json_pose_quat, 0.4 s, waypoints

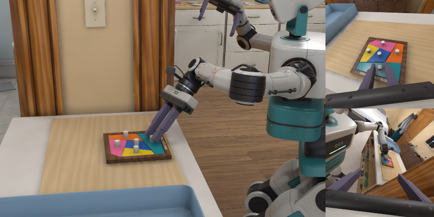R 366 -91 1134, 6 85 -52, 88 20 43, 128. L 465 412 863, 44 52 -73, 76 -65 0, 30. Base. Camera 79 1603 1427, 27 -90 -35, -96 -29 1
{"right": {"position": [0.366, -0.091, 1.134], "rotation": [0.228, -0.460, -0.741, -0.433], "gripper": 0.128}, "left": {"position": [0.465, 0.412, 0.863], "rotation": [0.154, -0.845, -0.389, -0.333], "gripper": 0.030}, "base": [0.000, 0.000, 0.000]}

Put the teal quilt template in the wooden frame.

{"left": {"position": [0.468, 0.407, 0.923], "rotation": [0.155, -0.845, -0.389, -0.333]}}
